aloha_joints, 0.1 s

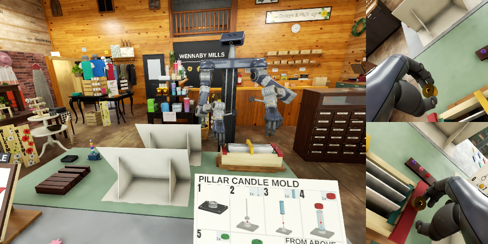R joints 11 28 -35 83 2 -72 24, 576 -103 990, 0 0 -100, 100 2 0, 36, tips 15 23 124, 25 76 126, 6 71 125, -10 40 66, -22 39 60. L joints 27 66 -69 71 37 -69 40, 660 143 1095, 1 -2 -100, -100 -1 -1, 20, tips 15 -28 124, 24 -63 125, 6 -64 125, -10 -43 56, -22 -42 51. Torso joints 750. Base. Camera 1590 -179 1446, -94 -15 -30, -15 99 -3
[0.468, 1.154, -1.211, 1.233, 0.654, -1.205, 0.696, 0.21, 0.015, -0.028, 0.124, 0.024, -0.063, 0.125, 0.006, -0.064, 0.125, -0.010, -0.043, 0.056, -0.022, -0.042, 0.051, 0.195, 0.495, -0.607, 1.443, 0.029, -1.251, 0.416, 0.38, 0.015, 0.023, 0.124, 0.025, 0.076, 0.126, 0.006, 0.071, 0.125, -0.010, 0.040, 0.066, -0.022, 0.039, 0.060, 0.750, 0.000, 0.000, 0.000]

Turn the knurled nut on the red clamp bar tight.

[0.469, 1.156, -1.210, 1.230, 0.657, -1.204, 0.692, 0.06, 0.015, -0.036, 0.122, 0.023, -0.059, 0.124, 0.006, -0.060, 0.123, -0.010, -0.042, 0.056, -0.021, -0.041, 0.052, 0.148, 0.600, -0.589, 1.293, 0.065, -1.207, 0.429, 0.33, 0.015, 0.022, 0.124, 0.023, 0.068, 0.125, 0.006, 0.069, 0.125, -0.010, 0.040, 0.066, -0.021, 0.039, 0.060, 0.749, 0.000, 0.000, -0.001]
